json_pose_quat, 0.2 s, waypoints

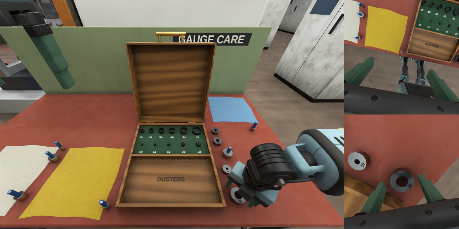R 322 -225 33, 1 0 -100, -71 -71 -1, 67. L 365 231 425, 0 0 -100, 0 -100 0, 110. Base. Head 0 41. Camera 175 0 517, 75 0 -66, 0 -100 0
{"right": {"position": [0.322, -0.225, 0.033], "rotation": [0.002, -0.924, 0.383, -0.003], "gripper": 0.067}, "left": {"position": [0.365, 0.231, 0.425], "rotation": [0.000, 1.000, 0.000, 0.001], "gripper": 0.110}, "base": [0.000, 0.000, 0.000], "head": [0.003, 0.721]}

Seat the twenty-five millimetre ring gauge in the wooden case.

{"right": {"position": [0.322, -0.226, 0.020], "rotation": [0.003, -0.924, 0.383, -0.002]}, "left": {"position": [0.365, 0.231, 0.424], "rotation": [0.000, 1.000, 0.000, 0.000]}}
